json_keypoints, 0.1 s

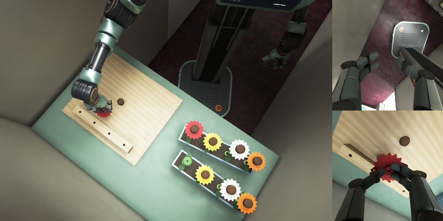R 435 -534 134, 0 1 -100, -25 97 1, 11, tips 0 -14 145, 12 14 146, -12 14 146. L 55 253 12, 0 3 -100, 1 -100 -3, 39, tips 0 29 145, 12 -28 147, -12 -28 147. Base. Camera 677 -223 1168, -25 -3 -97, -13 99 1
{"right": {"points": [435.3, -535.7, 253.9, 439.0, -549.4, 133.7, 431.2, -519.5, 134.0], "thumb": [0.0, -14.0, 144.9], "index": [11.5, 14.3, 146.4], "middle": [-11.5, 13.7, 146.0]}, "left": {"points": [54.1, 250.0, 131.9, 54.9, 223.8, 11.1, 54.2, 283.2, 12.8], "thumb": [0.0, 28.8, 145.4], "index": [11.5, -27.8, 146.7], "middle": [-11.5, -27.8, 146.7]}, "base": [0.0, 0.0, 0.000]}

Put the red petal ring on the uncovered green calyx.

{"right": {"points": [468.4, -495.7, 273.9, 470.8, -504.0, 153.8, 465.5, -484.7, 154.0], "thumb": [0.0, -4.8, 141.4], "index": [11.5, 6.8, 143.8], "middle": [-11.5, 7.3, 143.9]}, "left": {"points": [54.0, 250.3, 131.8, 54.8, 223.8, 11.0, 54.2, 283.4, 12.7], "thumb": [0.0, 29.4, 146.1], "index": [11.5, -28.0, 147.0], "middle": [-11.5, -28.0, 147.0]}, "base": [0.0, 0.2, 0.000]}
